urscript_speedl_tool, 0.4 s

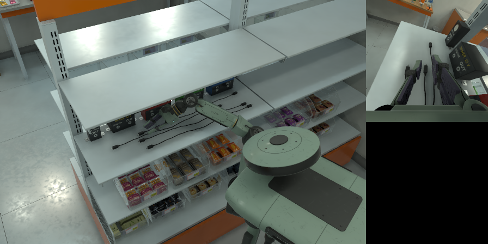R -151 1160 1235, -81 52 -28, -48 -31 82, 24. Base. Camera 1251, 1 67 74, 100 -1 0

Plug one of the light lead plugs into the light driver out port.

speedl(in_tool([-0.089, 0.078, 0.067, 0.08, -0.04, -0.13]), a=5)
rq_move(203)
set_base([0.000, 0.000, 0.000])
